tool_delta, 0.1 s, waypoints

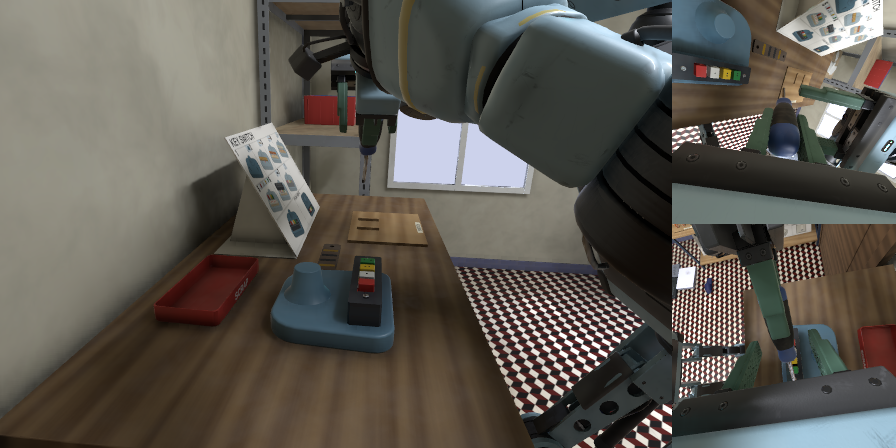R 48 44 613, 1 79 -61, -100 1 0, 60. L 48 46 580, 1 66 75, 0 -75 66, 29. Base. Camera 364, 1 31 95, 100 -2 0

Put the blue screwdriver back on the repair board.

R500500521500500500500 L500499500500500500471 B500500500
